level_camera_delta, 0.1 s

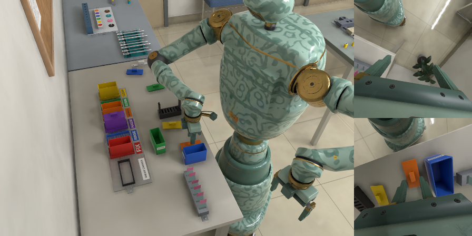R 64 977 847, 0 100 0, 20 0 -98, 32. L 352 862 480, -1 100 0, 53 1 -85, 110. Base. Camera 1039, 0 71 70, 100 0 0

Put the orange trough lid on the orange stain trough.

R501507500500500500500 L500500500 B500500500
